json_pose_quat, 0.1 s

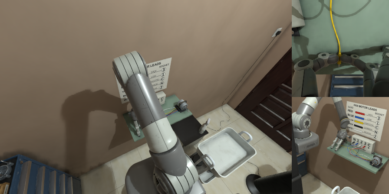R 511 19 3, -4 6 -100, -100 -8 3, 3, tips 0 -16 157, 30 117 163, 0 10 159, -30 112 167. Base. Camera 14 129 857, 64 -24 -73, -35 -94 0
{"arm": {"position": [0.511, 0.019, 0.003], "rotation": [0.008, -0.735, 0.677, 0.034], "gripper": 0.003, "thumb": [0.000, -0.016, 0.157], "index": [0.030, 0.117, 0.163], "middle": [0.000, 0.010, 0.159], "ring": [-0.030, 0.112, 0.167]}, "base": [0.000, 0.000, 0.000]}

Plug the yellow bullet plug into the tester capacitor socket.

{"arm": {"position": [0.512, 0.018, 0.001], "rotation": [0.011, -0.736, 0.677, 0.031], "gripper": 0.000, "thumb": [0.000, -0.006, 0.152], "index": [0.030, 0.109, 0.169], "middle": [0.000, -0.006, 0.150], "ring": [-0.030, 0.104, 0.172]}}
